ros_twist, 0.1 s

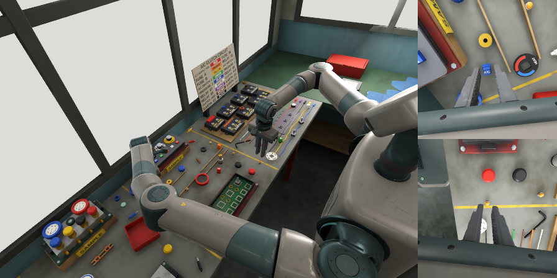R 463 -240 81, 0 0 -100, 99 -17 0, 18. L 789 157 35, 1 0 -100, -95 31 0, 30. Camera 166 483 907, 47 -56 -69, -81 -59 -7

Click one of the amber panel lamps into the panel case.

right_twist: {linear: {x: 0.000, y: 0.000, z: -0.039}, angular: {x: 0.00, y: 0.00, z: -0.26}}
right_gripper: {position: 0.018}
left_twist: {linear: {x: 0.000, y: 0.000, z: 0.000}, angular: {x: 0.00, y: 0.00, z: 0.00}}
left_gripper: {position: 0.030}
